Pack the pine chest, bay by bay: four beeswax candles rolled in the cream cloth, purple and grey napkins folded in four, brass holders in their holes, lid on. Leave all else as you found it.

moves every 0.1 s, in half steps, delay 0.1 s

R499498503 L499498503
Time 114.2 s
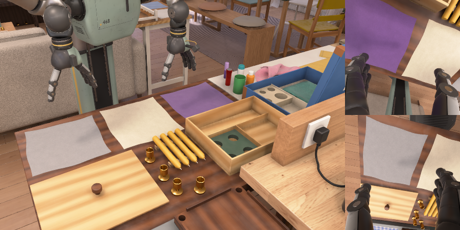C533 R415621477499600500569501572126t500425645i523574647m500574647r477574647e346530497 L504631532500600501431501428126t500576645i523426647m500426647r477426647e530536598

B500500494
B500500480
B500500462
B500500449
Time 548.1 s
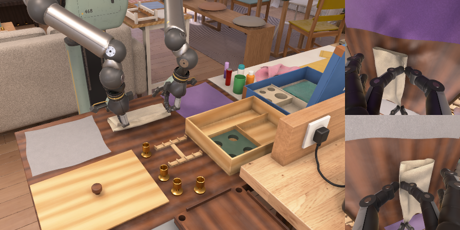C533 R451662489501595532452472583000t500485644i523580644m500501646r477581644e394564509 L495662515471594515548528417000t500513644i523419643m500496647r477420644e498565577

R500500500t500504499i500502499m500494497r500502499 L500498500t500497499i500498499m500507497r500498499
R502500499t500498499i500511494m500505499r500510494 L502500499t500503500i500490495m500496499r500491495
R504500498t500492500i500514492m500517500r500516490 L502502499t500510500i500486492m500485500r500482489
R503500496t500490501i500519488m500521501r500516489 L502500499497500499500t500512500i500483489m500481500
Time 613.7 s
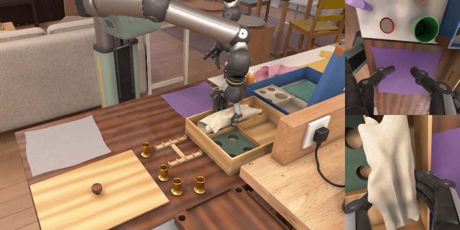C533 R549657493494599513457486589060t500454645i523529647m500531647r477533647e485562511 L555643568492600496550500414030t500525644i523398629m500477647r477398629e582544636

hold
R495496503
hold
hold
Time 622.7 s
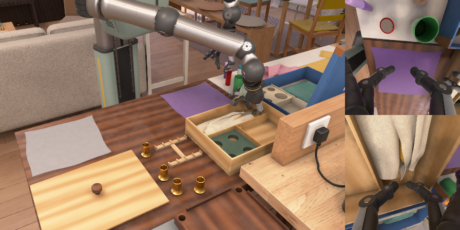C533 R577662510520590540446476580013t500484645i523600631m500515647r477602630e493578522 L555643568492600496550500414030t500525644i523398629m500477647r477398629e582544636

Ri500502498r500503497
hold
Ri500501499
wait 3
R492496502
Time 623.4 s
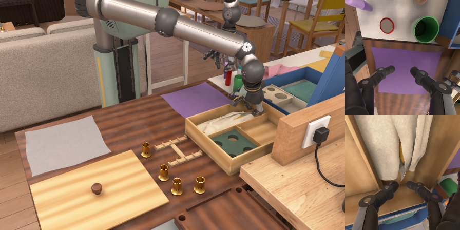C533 R577662510520590540445476580013t500484645i523602629m500515647r477602630e493579523 L555643568492600496550500414030t500525644i523398629m500477647r477398629e582544636

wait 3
R494498501
hold
R492502502
R491504500
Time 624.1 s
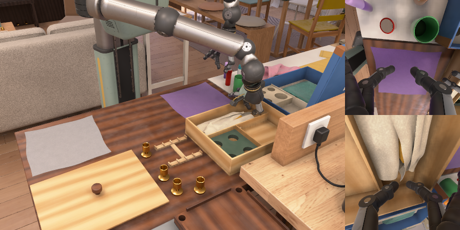C533 R577662510520590540445476580013t500484645i523602629m500515647r477602630e493579522 L555643568492600496550500414030t500525644i523398629m500477647r477398629e582544636

R491506500501500497500
R491506500
R490508503499500498500
R490508503
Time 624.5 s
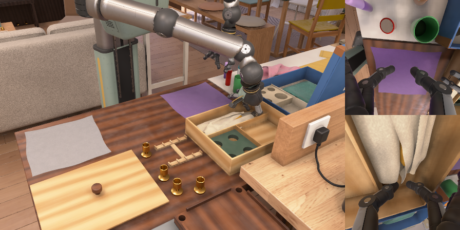C533 R576664510521589540445477580013t500484645i523602629m500515647r477602630e492579521 L555643568492600496550500414030t500525644i523398629m500477647r477398629e582544636

R490504503
R491502500
R493502499
R494502501t500499500
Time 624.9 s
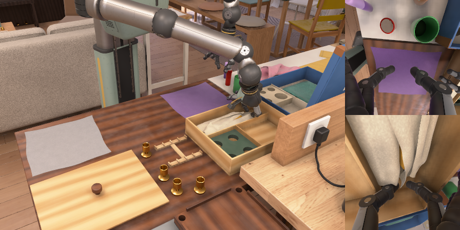C533 R576665510521590539445478580013t500484645i523602629m500515647r477602630e492579520 L555643568492600496550500414030t500525644i523398629m500477647r477398629e582544636

Rt500498500
R494502501t500497500
Rt500496501
Rt500494501
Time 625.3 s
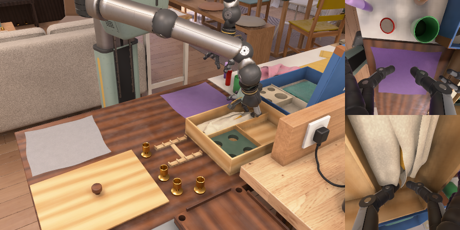C533 R576665510521590539445478581012t500485644i523602629m500515647r477602630e492579520 L554643568492600496550500414030t500525644i523398629m500477647r477398629e582544636

Rt500493502
Rt500492502
Rt500492503
hold
Rt500499502m500497500
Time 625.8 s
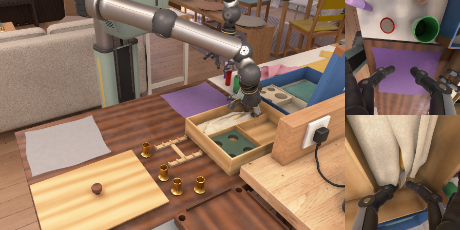C533 R576665510521590539445478581014t500483645i523602629m500514646r477602630e492579520 L554643568492600496550500414030t500525644i523398629m500477647r477398629e582544636

Rt500509498m500492497
R493502499502500499500
R494502501t500508498
Rt500505499m500498499
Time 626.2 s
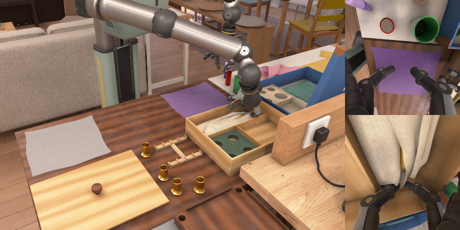C533 R576666510521590539445478581003t500487645i523602629m500508644r477602630e491579519 L555643568492600496550500414030t500525644i523398629m500477647r477398629e582544636

Rt500505499
Rt500505498
Rt500505498
hold
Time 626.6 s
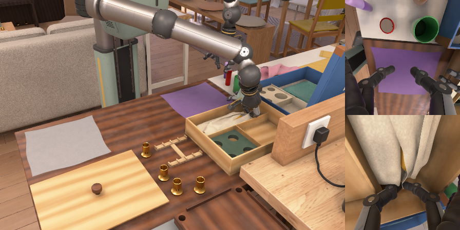C533 R576666510521589539445478580000t500491644i523602629m500508644r477602630e491580519 L555643568492600496550500414030t500525644i523398629m500477647r477398629e582544636

hold
hold
hold
R495496503
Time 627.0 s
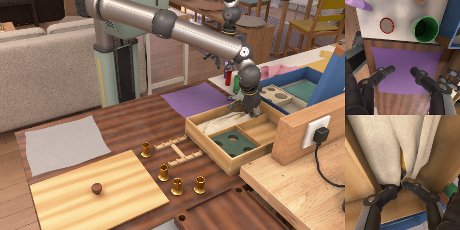C533 R576666510521589540445478580000t500492644i523602629m500508644r477602630e491580519 L555643568492600496550500414030t500525644i523398629m500477647r477398629e582544636

R495492503
R496488502
R496486502
R497484504
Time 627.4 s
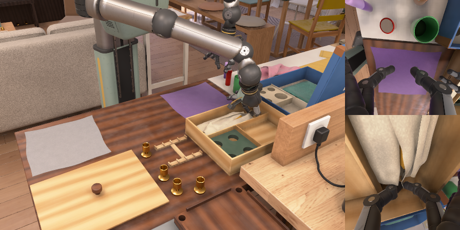C533 R576665510521589540445478580000t500492644i523602629m500508644r477602630e491579519 L555643568492600496550500414030t500525644i523398629m500477647r477398629e582544636

R496482502
R497480499
R498482496498502496500
R499482494495502496500
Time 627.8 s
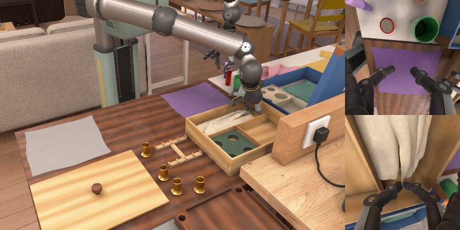C533 R576662510521589540445478580000t500492644i523602629m500508644r477602630e492577519 L555643568492600496550500414030t500525644i523398629m500477647r477398629e582544636

R500482491495500496500
R498484492497500495500
R498484492497500495500
R497486490495500496500
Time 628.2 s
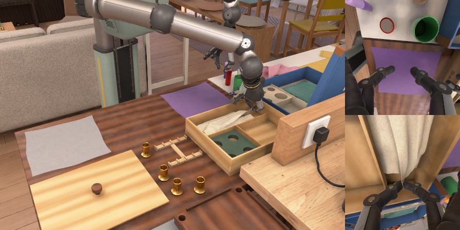C533 R578659508524590537445481581000t500492644i523602629m500508644r477602630e490574516 L555643568492600496550500414030t500525644i523398629m500477647r477398629e582544636

R498488492495500496500
R497490495
R497494499499500498500
hold
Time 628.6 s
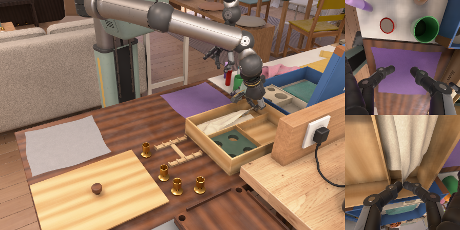C533 R578656506527590535444485582000t500492644i523602629m500508644r477602630e489572514 L555643568492600496550500414030t500525644i523398629m500477647r477398629e582544636

hold
hold
hold
hold
R496498500
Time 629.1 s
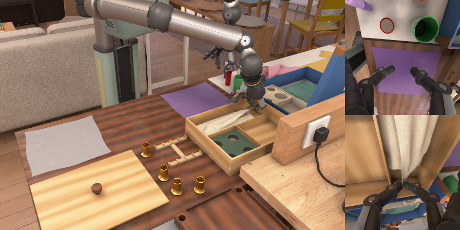C533 R579656506527590534444486582000t500492644i523602629m500508644r477602630e489572514 L555643568492600496550500414030t500525644i523398629m500477647r477398629e582544636

R496498497
R496500497
R497502495
R499502494
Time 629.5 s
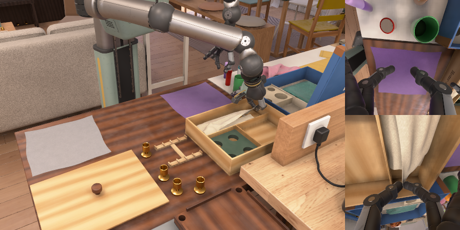C533 R579656505527590535444486582000t500492644i523602629m500508644r477602630e489573515 L555643568492600496550500414030t500525644i523398629m500477647r477398629e582544636

R500502491
R500502491
R500504491498500496500
R498506492496502493500e498512496
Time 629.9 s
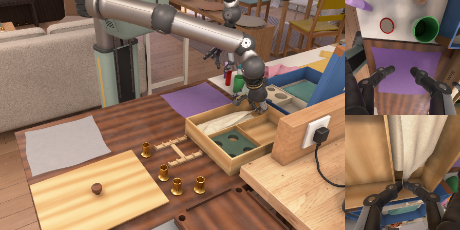C533 R580657503528590534444486582000t500492644i523602629m500508644r477602630e491575518 L555643568492600496550500414030t500525644i523398629m500477647r477398629e582544636

R496508493496502493500e493508490
R496506493496500493500e491506487
R496502497496500493500e492506488
R496502500497500495500i500499502e494506492
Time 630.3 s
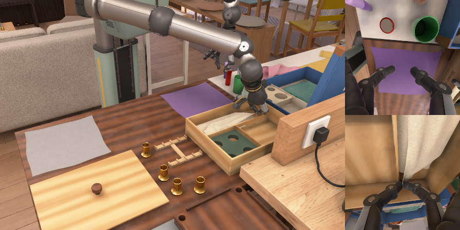C533 R581659501532589532444491582000t500492644i523603628m500509644r477602629e489576516 L554643568492600496550500414030t500525644i523398629m500477647r477398629e582544636

R496502500e498504496
R496502500499500498500i500498502e501506502
Ri500496504
Ri500500499
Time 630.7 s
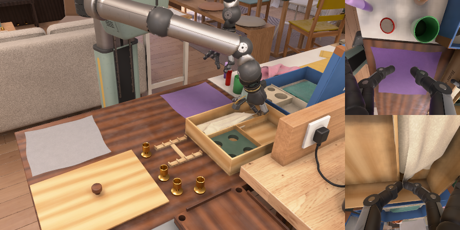C533 R581659501534589531444492582000t500492644i523605627m500509644r477602629e488576514 L554643568492600496550500414030t500525644i523398629m500477647r477398629e582544636

Ri500503497
Ri500503497
R497500499
Ri500502497
hold
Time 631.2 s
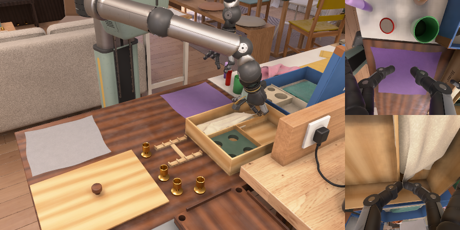C533 R581660501534589531444492582000t500492644i523608624m500509644r477602629e488576514 L555643568492600496550500414030t500525644i523398629m500477647r477398629e582544636

Ri500502498
hold
hold
R496498502500500500500i500499500
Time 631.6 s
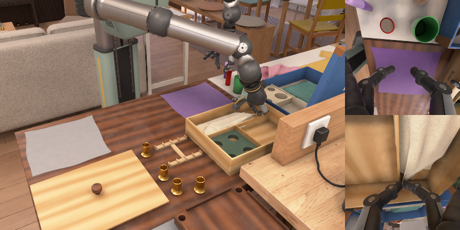C533 R581660501534589531444493582000t500492644i523608623m500509644r477603629e488576514 L554643568492600496550500414030t500525644i523398629m500477647r477398629e582544636

R495500503504500503500i500498502
R495500503506500504500i500496504
R496500502509500504500i500496504
R494498501510500506500
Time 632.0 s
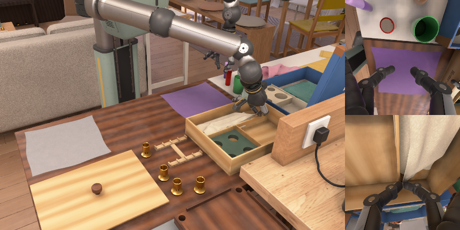C533 R581660501532589533444490582000t500492644i523607625m500509644r477603629e490578517 L554643568492600496550500414030t500525644i523398629m500477647r477398629e582544636

R495496503507500505500i500496504
R495496503506500504500
R493498504505500502500i500499500
R490498503503500501500t500505498i500501499
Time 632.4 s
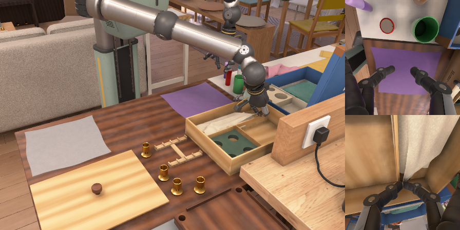C533 R581660501529588539445482581000t500492644i523602629m500509644r477603629e493582522 L555643568492600496550500414030t500525644i523398629m500477647r477398629e582544636

Rt500506498e495502496
Rt500507497i500501499
Rt500508497
hold
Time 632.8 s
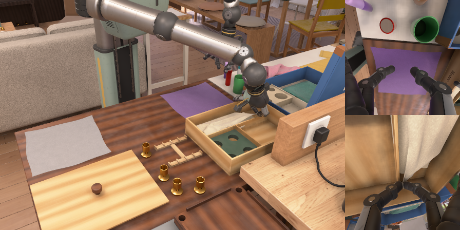C533 R581660500528587540445481581000t500492644i523603628m500509644r477603629e492582521 L555643568492600496550500414030t500525644i523398629m500477647r477398629e582544636

Rt500508497
Rt500508497
Rt500495499
Rt500496498
hold
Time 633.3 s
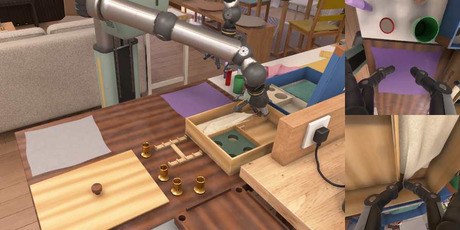C533 R581660500528587540445481581000t500493644i523603628m500509645r477603629e492582521 L555643568492600496550500414030t500525644i523398629m500477647r477398629e582544636

Rt500495499
Rt500492501
Rt500491502
Rt500490502
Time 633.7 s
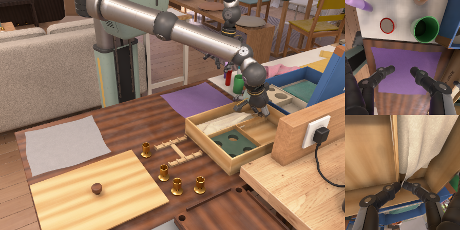C533 R581660501528587540445481581002t500487643i523603628m500507644r477603629e492582521 L555643568492600496550500414030t500525644i523398629m500477647r477398629e582544636

Rt500490501r500503497
Rt500492501
hold
hold
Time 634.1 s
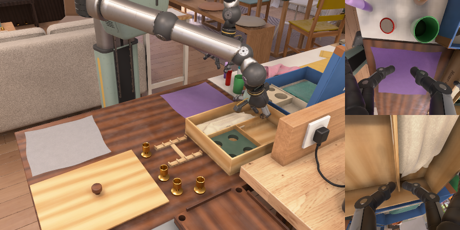C533 R581660501528587540445481581012t500476645i523603628m500507644r477604628e492582521 L555643568492600496550500414030t500525644i523398629m500477647r477398629e582544636

Rr500503497
hold
hold
R495496503r500501499e498500496
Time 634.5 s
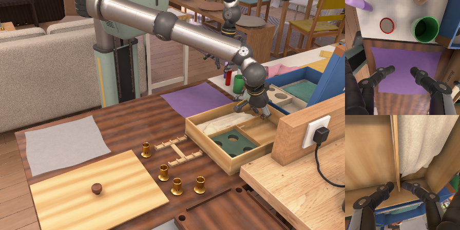C533 R581660501528587540445481581015t500474645i523603628m500507644r477606626e492582521 L555643568492600496550500414030t500525644i523398629m500477647r477398629e582544636

R495492503e494494492
R492484502e495488491
R491478505500500500500e497482490
R488470506498498501500e496472488
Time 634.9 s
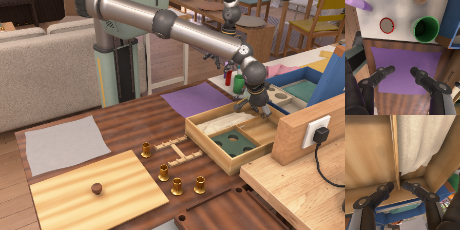C533 R581658501528587540445481581015t500474645i523603628m500507644r477606626e492580520 L555643568492600496550500414030t500525644i523398629m500477647r477398629e582544636

R486464507494496501500e495464489
R484460508489494501500
R484460508487492502500
R486466507487490502500
